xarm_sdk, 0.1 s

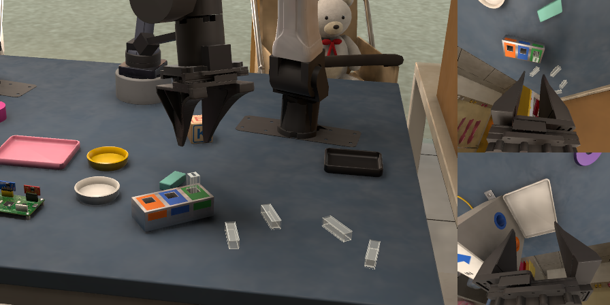R 395 -295 120, 2 -3 -100, -5 100 -3, 75. L 375 229 108, 20 17 -97, -71 70 -2, 32. Camera 1201 522 485, -87 -26 -42, -30 95 3
right.set_servo_cartesian([394.9, -295.2, 120.5, -178.3, 1.2, -177.2])
right.set_gripper_position(850)
left.set_servo_cartesian([374.6, 228.7, 107.8, -178.9, 15.0, -134.5])
left.set_gripper_position(366)

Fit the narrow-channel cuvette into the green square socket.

finish()
